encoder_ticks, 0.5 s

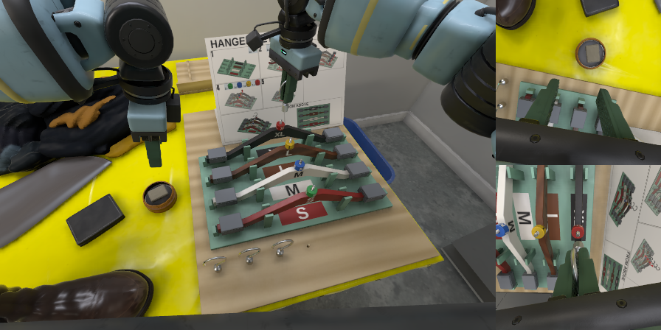R joints 125 12 -92 53 -84 94 -74, 644 -111 221, -1 0 -100, 90 43 -1, 4. L joints 129 31 -93 103 98 -103 -7, 480 160 225, -4 22 -98, 98 20 0, 48. Torso joints 387. Base. Head -2 52. Camera 196 -3 533, 61 -2 -79, -4 -100 0
3472,2184,1003,2655,1094,3119,1208,4,3518,2399,984,3219,3160,880,1967,48,387,0,0,2048,2025,2641

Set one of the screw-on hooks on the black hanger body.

3463,2184,999,2662,1087,3108,1214,0,3518,2399,985,3219,3160,880,1967,48,387,0,0,2048,2025,2641
